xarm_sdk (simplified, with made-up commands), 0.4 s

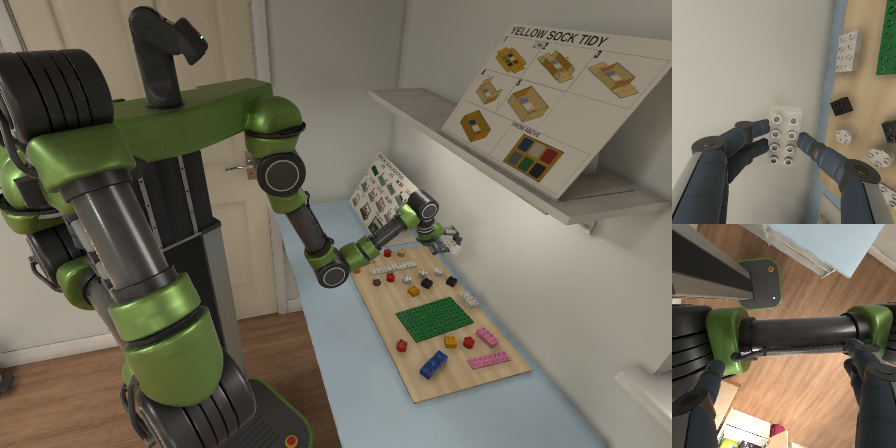R 248 -232 1394, 0 0 -100, 100 0 0, 126, tips 0 -75 146, 12 74 147, -12 74 147. L 379 720 975, 43 70 -56, -37 -43 -82, 25, tips 0 21 144, 12 -21 146, -12 -21 146. Base. Camera 726 -324 1699, -54 65 -54, 76 65 2
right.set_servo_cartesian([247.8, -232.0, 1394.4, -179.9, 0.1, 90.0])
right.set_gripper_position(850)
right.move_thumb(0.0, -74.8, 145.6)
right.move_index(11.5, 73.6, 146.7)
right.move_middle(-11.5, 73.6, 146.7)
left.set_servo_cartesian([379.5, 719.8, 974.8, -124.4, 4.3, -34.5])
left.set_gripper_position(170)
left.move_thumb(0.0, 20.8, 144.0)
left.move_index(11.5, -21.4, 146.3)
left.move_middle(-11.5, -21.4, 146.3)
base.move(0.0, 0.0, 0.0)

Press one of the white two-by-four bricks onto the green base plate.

right.set_servo_cartesian([247.9, -231.8, 1394.4, -179.9, 0.0, 90.0])
left.set_servo_cartesian([400.1, 700.7, 975.5, -146.5, 31.4, -74.0])
left.set_gripper_position(69)
left.move_thumb(0.0, -4.3, 132.9)
left.move_index(11.5, 0.4, 137.4)
left.move_middle(-11.5, 0.5, 137.4)
